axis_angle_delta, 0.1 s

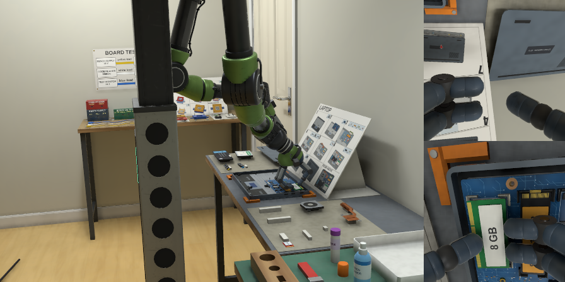R 364 112 815, 15 1 -99, -99 -1 -15, 17, tips 0 -18 129, 12 16 129, -12 16 129. L 389 389 970, 50 27 -82, -7 96 27, 18, tips 0 19 129, 12 -17 131, -12 -17 130. Base. Camera -182 -1409 1327, 16 97 -20, 98 -17 -4

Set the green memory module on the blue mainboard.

right position: 0.0 0.0 -0.2; gripper: 0.2; thumb: 0.0 0.3 -0.2; index: 0.0 -0.2 -0.1; middle: 0.0 -0.1 0.0
left position: 0.0 0.0 0.0; gripper: 1.8; thumb: 0.0 0.0 0.0; index: 0.0 -0.1 0.0; middle: 0.0 0.0 0.0
